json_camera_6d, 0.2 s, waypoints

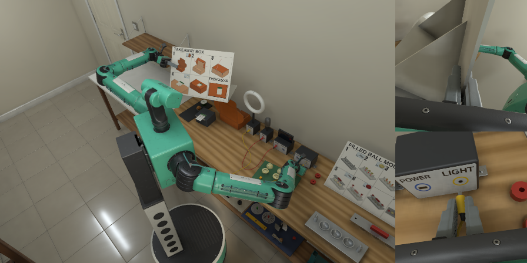R 645 215 1653, 64 3 77, 67 45 -58, 12. L -139 -430 1761, 85 46 -27, -41 22 -89, 3. Base. Camera 2247, -12 -71 -69
{"right": {"position": [0.645, 0.215, 1.653], "rotation": [0.366, -0.890, -0.271, 0.673, 0.455, -0.584], "gripper": 0.012}, "left": {"position": [-0.139, -0.430, 1.761], "rotation": [0.346, -0.860, -0.376, -0.408, 0.223, -0.885], "gripper": 0.003}, "base": [0.000, 0.000, 0.000]}

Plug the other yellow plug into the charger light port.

{"right": {"position": [0.654, 0.213, 1.655], "rotation": [0.364, -0.891, -0.270, 0.676, 0.452, -0.582], "gripper": 0.000}, "left": {"position": [-0.139, -0.430, 1.760], "rotation": [0.345, -0.862, -0.372, -0.412, 0.218, -0.885], "gripper": 0.000}, "base": [0.000, 0.000, 0.000]}
